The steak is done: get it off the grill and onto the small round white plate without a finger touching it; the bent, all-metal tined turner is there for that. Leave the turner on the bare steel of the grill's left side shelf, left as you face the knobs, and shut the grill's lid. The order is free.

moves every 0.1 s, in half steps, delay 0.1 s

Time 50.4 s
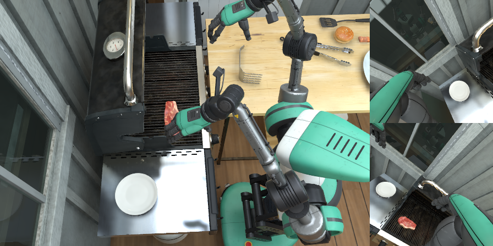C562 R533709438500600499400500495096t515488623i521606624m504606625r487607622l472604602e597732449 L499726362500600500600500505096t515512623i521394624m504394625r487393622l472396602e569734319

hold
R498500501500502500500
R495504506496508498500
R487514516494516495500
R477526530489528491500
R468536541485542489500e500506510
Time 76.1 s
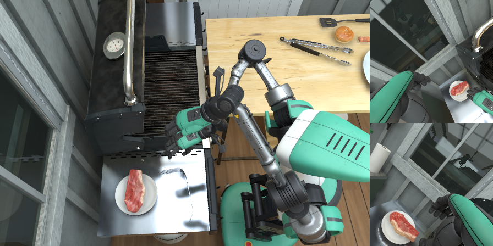C562 R487816381456588481419452466054t515512624i521581625m504581626r488582621l473584609e564773474 L499726362500600500600500505096t515512623i521394624m504394625r487393622l472396602e569734318

R475420580490496524500
R474424583490498521500
R474426586492500520500
R474430590492502520500
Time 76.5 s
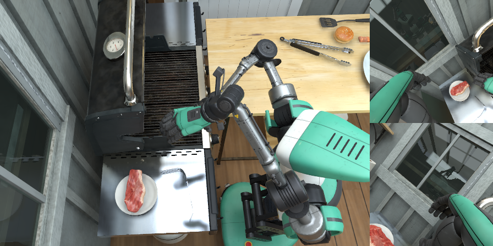C562 R481799397443578474429437468054t515512624i521581625m504581626r488582621l473584609e579784483 L499726362500600500600500505096t515512623i521394624m504394625r487393622l472396602e569734319

R476432592494504519500
R475436595494508516500
R475440595495508513500
R475444597496510512500
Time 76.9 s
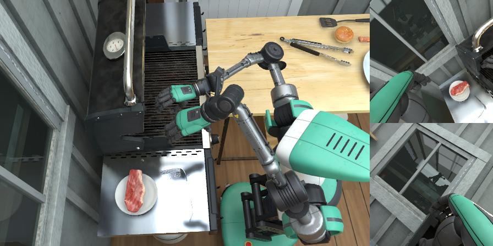C562 R475786416433569473436428474054t515512624i521581625m504581626r488582621l473584609e587792486 L499726362500600500600500505096t515512623i521394624m504394625r487393622l472396602e569734319

R476446599498512511500
R477448601498514511500
R477450601497514509500
R475452602498514508500
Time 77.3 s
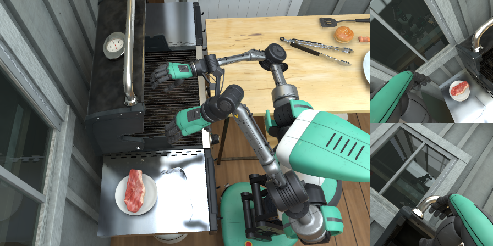C562 R470775436426563477440422480054t515512624i521581625m504581626r488582621l473584609e591795487 L499726362500600500600500505096t515512623i521394624m504394625r487393622l472396602e569734319

R475452602498516508500
R477450601498516508500
R477450601497514509500
R477450601497514509500
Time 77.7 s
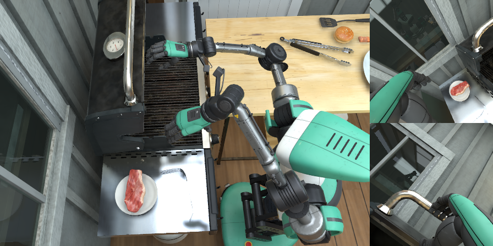C562 R465764457420558484443419487054t515512624i521581625m504581626r488582621l473584609e591795486 L499726362500600500600500505096t515512623i521394624m504394625r487393622l472396602e569734319

R475452602497516509500
R472454601498516508500
R466458596498514508500e477466491
R450476580498512508500e468456488 Le500500500
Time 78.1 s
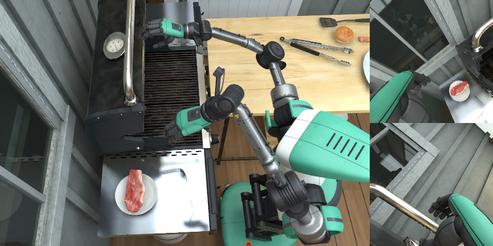C562 R460755477416553491447415494054t515512624i521581625m504581626r488582621l473584609e588791486 L499726362500600500600500505096t515512623i521394624m504394625r487393622l472396602e569734319

R434496560500510507500
R427520535
R427530514
R437534500
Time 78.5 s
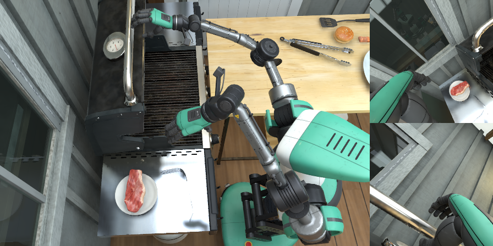C562 R447755488414550495450414497054t515512624i521581625m504581626r488582621l473584609e580783483 L500726362500600500600500505096t515512623i521394624m504394625r487393622l472396602e569734319

R449530496
R472516498
R490506500
hold
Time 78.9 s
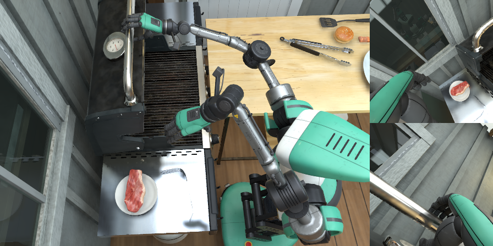C562 R438760488414550496450414497054t515512624i521581625m504581626r488582621l473584609e571782480 L499727362500600500600500505096t515512623i521394624m504394625r487393622l472396602e569734319

R502498499
hold
R499500498t500506500i500495500m500495500r500495500l500495500
hold
R497500499t500506500i500495500m500495500r500495500l500495500
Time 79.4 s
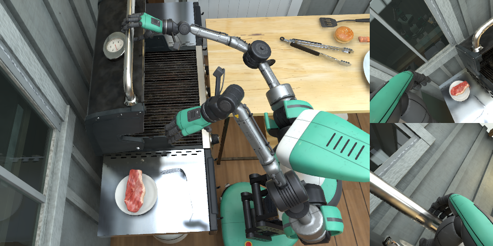C562 R438760488414550496450413497052t515513624i521580625m504580626r488580621l473582609e571782480 L499726362500600500600500505096t515512623i521394624m504394625r487393622l472396602e569734319

Rt500504500i500495500m500495500r500495500l500495500
Rt500504500i500495500m500495500r500495500l500495500
Rt500504500i500495500m500495500r500495500l500495500
R500500500t500504500i500495500m500495500r500495500l500495500
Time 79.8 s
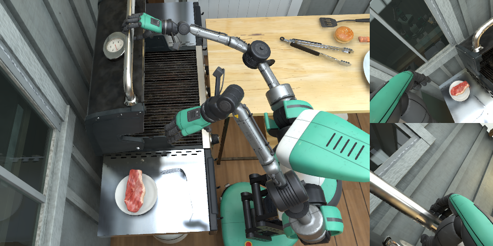C562 R438760488414550496450413497038t515519624i521573625m504573626r488573621l473575609e571782480 L499726362500600500600500505096t515512623i521394624m504394625r487393622l472396602e569734319

Rt500504500i500495500m500494500r500501500l499495500
Rt500504500i500499500m500500499r500501500l500495500
Rt500505500m500501499l500501500
R513504501499502498500t500505500
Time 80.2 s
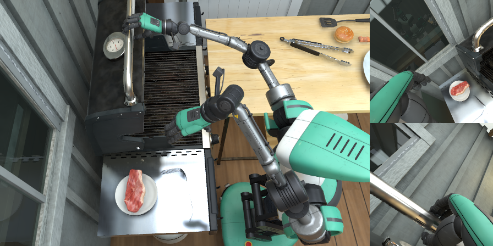C562 R438759488413550496450413497030t515524624i521569626m504569626r488572622l472571609e570782480 L499726362500600500600500505096t515512623i521394624m504394625r487393622l472396602e569734319

R536506502498502494500t500505500
R566508504500500490500t500505500m500499500
R593512504500500486500t500504500i500496499m500498499r500498499l500499500
R613520505499500481500t500504500i500496499r500498499l500499500
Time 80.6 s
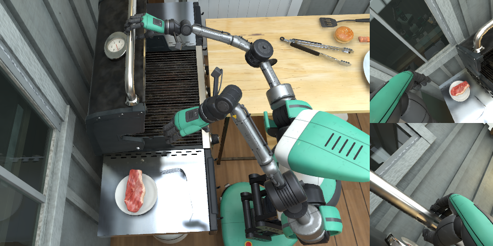C562 R444761488416554497446416497029t515531624i521575626m504576627r487577622l472575609e580784483 L498727362501600500600499505096t515512623i521394624m504394625r487393622l472396602e569734319

R617526507501500480500t500504500m500497499r500498499
R612534508500500478500t500504500i500496499m500497499r500499499l500499500
R604542507500500478500t501511496i500490498m500494498r500498500
R599548507500500478500t503524490i500483496m500490497r500497500l500499500
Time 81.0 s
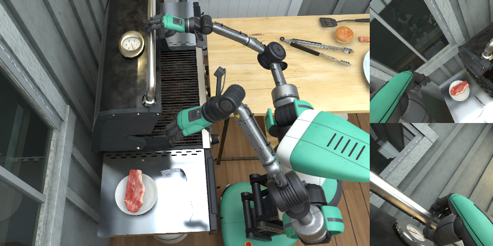C562 R465764489422562497438422497029t515533625i521577626m504577626r487578622l472575609e591794486 L500726362500600500600500505096t515512623i521394624m504394625r487393622l472396602e569734319

R597550507500500478500t504533484i499478495m500488497r501495499l500497500
R597550507500500478500t504531485i499481495r501494499
R597552507500500478500i499483496l500495500
R594552506500500478500i500486496m501495498r500496500
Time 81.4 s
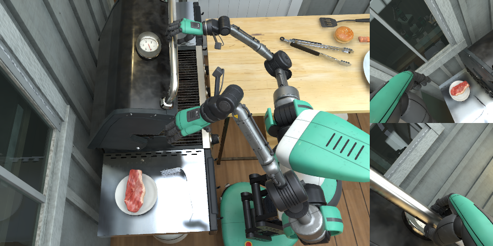C562 R484774490431572498428431497017t516538623i521570625m504571625r488575621l472576609e601808486 L499727362500600500600500505096t515512623i521394624m504394625r487393622l472396602e569734319

R591552506499500481500r500496500l501494500
R588554505499500481500i500490497m500498499
R587556503499500481500i499491498m500499500r500497500
R586556502501500480500t502527486r500497500l500495500
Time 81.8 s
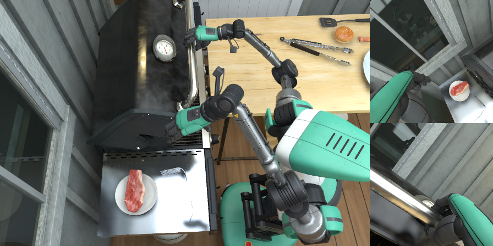C562 R502788491441581498419441497012t517539623i521565623m504567623r488570621l473575609e611819482 L499727362500600500600500505096t515512623i521394624m504394625r487393622l472396602e569734319

R583558501501500480500t502526487i499494499m500498500r500497500e541540472
R579558502501500480500i500491497r500497499l500498500e538538471
R575560500501500480500m500498499r500497499l500498500e537534470
R572562499501500480500
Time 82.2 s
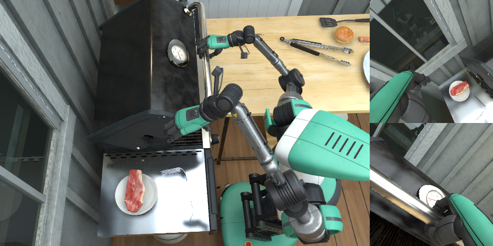C562 R519806492455589498411455496007t517541622i521562623m504565623r488566620l473574609e623831474 L499727363500600500600500505096t515512623i521394624m504394625r487393622l472396602e569734319

R569564499503500479500
R565566499501500477500e540514470
R559570498501500477500e536512471
R554570497501500477500r500498500e534510472
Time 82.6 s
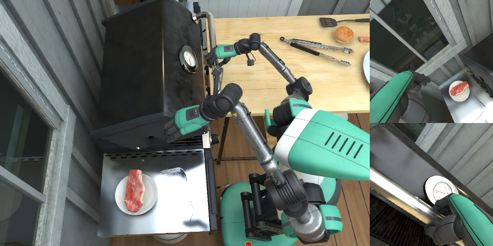C562 R531824493468595498405468496008t517540623i521563623m504565622r488566620l473574609e632836466 L499727363500600500600500505096t515512623i521394624m504394625r487393622l472396602e569734318

R548572496501500477500e535504476
R541568496503500479500e528498481
R532558497502500482500t503526486l500498500e532482490
R525544497501500484500e534462501
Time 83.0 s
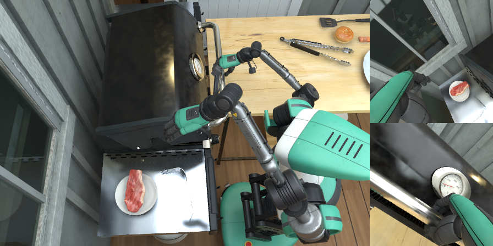C562 R539842493481598498402481495010t516540623i521565623m504566623r488567621l472575609e637837461 L499727363501600500600499505096t515512623i521394624m504394625r487393622l472396602e569734319

R519534496503502486500r500496499e532456507
R514528495502502489500e521460510
R511528495502502489500e518460512
R508528497502500489500e514456517
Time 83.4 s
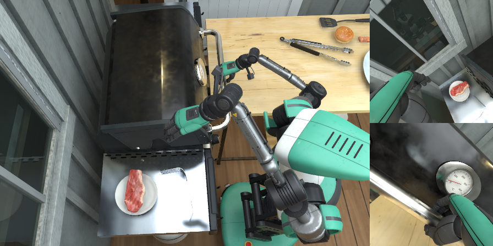C562 R542855493492600499400492495012t516540623i521567624m504568623r488569622l472576609e644831461 L499727363500600500600500505096t515512623i521394624m504394625r487393622l472396602e569734318

R505528497502500489500e510450522
R504526495503502491500e505454521
R502522496503502491500e501452523
R501512497503502493500e499460520
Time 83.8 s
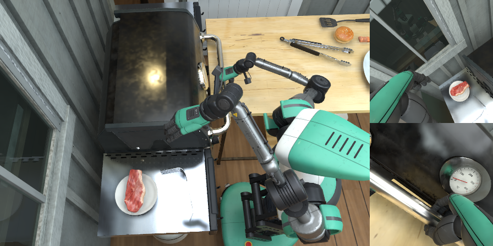C562 R544867493500600499400500495013t516539623i521567624m504568624r487569622l472576609e646823464 L499727363500600500600500505096t515512623i521394624m504394625r487393622l472396602e569734318

Rl500497500
hold
hold
hold
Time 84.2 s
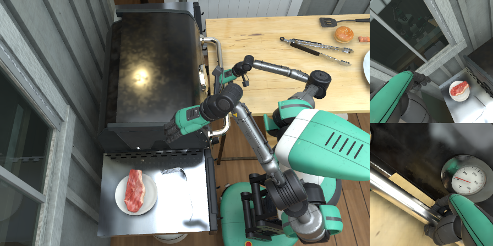C562 R544871493504600500400504495014t516539623i521567624m504568624r487570622l472576609e645818466 L499727363500600500600500505096t515512623i521394624m504394625r487393622l472396602e569734319

R501480497t502521490i499490498m500497499r500496499l500498500e501486504
Rt501508498i500497500m500499500r500499500l500499500e502480506
R501482497t500499500i500501500m500501500r500501500l500501500
Ri500501500m500501500r500501500l500501500e500478507
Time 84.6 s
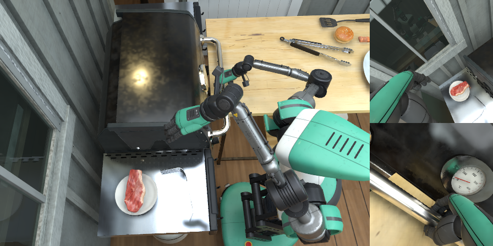C562 R544871493504600500400504495017t516537624i521568624m504569624r487571623l472577609e646817467 L499727363500600500600500505096t515512623i521394624m504394625r487393622l472396602e569734318

Rt500499499i500501499m500501499r500501499l500502500
R501486497t500501499i500499499m500500499r500499499l500503500e500474507
Rt500497499i500502500m500502499r501502499l500505500e505476504
R503492498501500502500t500484499i500509500m500509499r501506499l500510500
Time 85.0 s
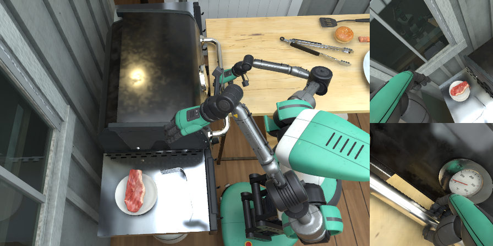C562 R544870493504600500400504496028t516531624i522574625m504575625r487575623l472580609e645813468 L499727362500600500600500505096t515512623i521394624m504394625r487393622l472396602e569734318

Rt500476499i499517500m500515500r501509499l500510500
R502496499t499481500m500514500r500510499l501505500
R500478500t499492500i500505500m500505500r500504500l500501500
R501456502t500500501i500497500m500497500r500499500
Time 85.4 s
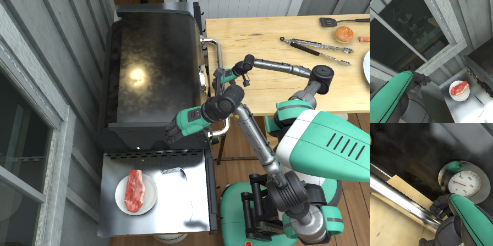C562 R544868493503600500400503496066t515509624i521590625m504590625r488586621l473590609e646811469 L500727362500600500600500505096t515512623i521394624m504394625r487393622l472396602e569734319

R506432505i500494501m500494501
R511418509i500495500m500495500l500498500
R520414518i500496500m500497500
R525418526
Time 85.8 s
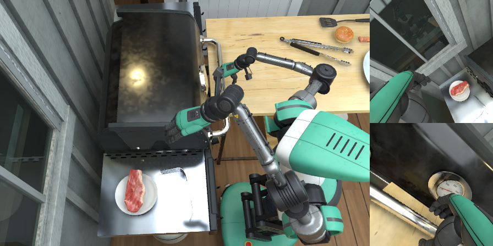C562 R546855494503600500400503496058t515510625i521584625m504584625r488584621l473588609e647808468 L499727362500600500600500505096t515512623i521394624m504394625r487393622l472396602e569734319

R524432527l500498500e502498499
R519450521
R511472512
hold
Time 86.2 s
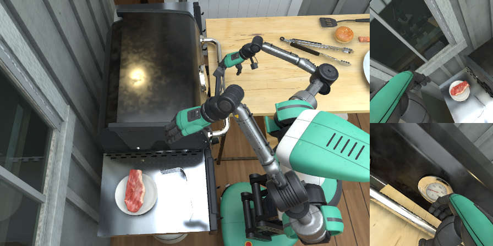C562 R550843499503600500400503496057t515510625i521583625m504583625r488584621l473586609e648807468 L499726362500600500600500505096t515512623i521394624m504394625r487393622l472396602e569734318

hold
hold
hold
hold
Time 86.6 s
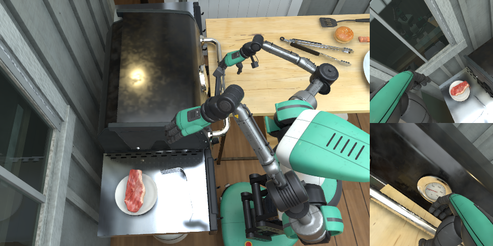C562 R550842499503600500400503496057t515510625i521583625m504583625r488584621l473586609e648807468 L499726362500600500600500505096t515512623i521394624m504394625r487393622l472396602e569734318

hold
hold
hold
hold
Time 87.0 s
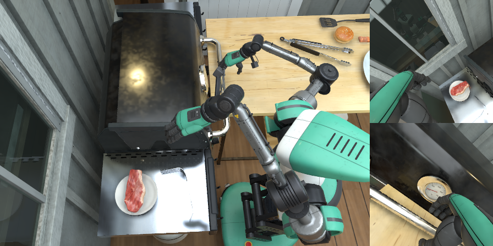C562 R550842499503600500400503496057t515510625i521583625m504583625r488584621l473586609e648807468 L499726362500600500600500505096t515512623i521394624m504394625r487393622l472396602e569734318

done
